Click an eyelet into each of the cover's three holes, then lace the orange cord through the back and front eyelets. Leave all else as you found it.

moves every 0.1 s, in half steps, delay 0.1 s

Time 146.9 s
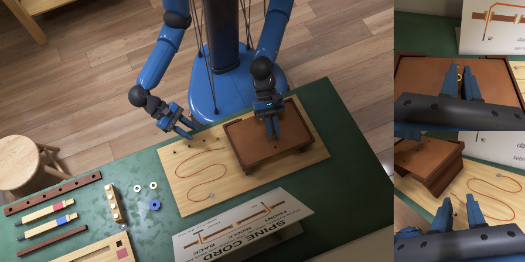C567 R464809374573556460452500412028e453773471 L532805366516558420402500481013e547767489

hold
hold
hold
hold
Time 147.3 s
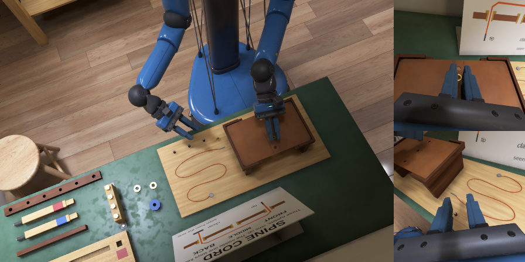C567 R464809374573556460452500412028e453773471 L532805365516559421402500480013e547767488

L503506485
L503512470
L504512466
L504512472
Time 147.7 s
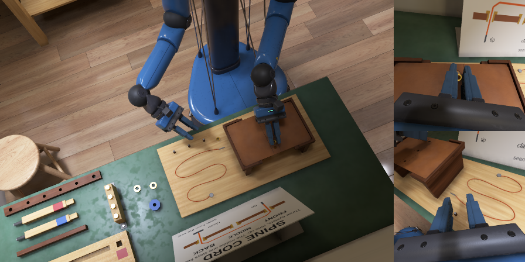C567 R464809374573556460452500412028e453773471 L533807361516559421402500480013e547765485

L503510485
L501510496
L500508500
L500506502
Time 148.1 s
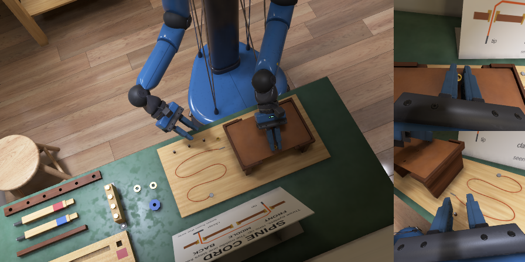C567 R464809374573556460452500412028e453773471 L533809358516559421402500480013e546764481

hold
hold
hold
L498502500502500500510
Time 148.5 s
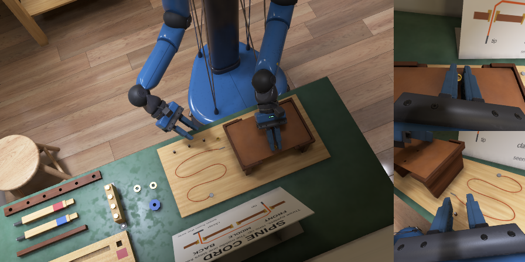C567 R464809374573556460452500412028e453773471 L533809358516558420402500480013e546764481

L498500500502500500509
hold
L500498500
L500490502
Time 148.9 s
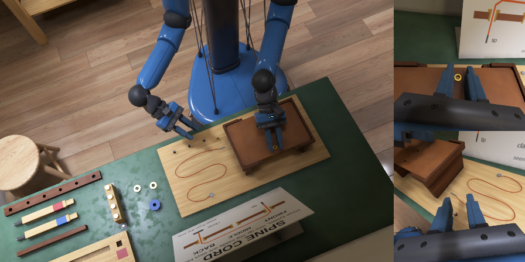C567 R464809374573556460452500412028e453773471 L533809358516559421402500480023e546763481

L499484504
L499488504
hold
hold
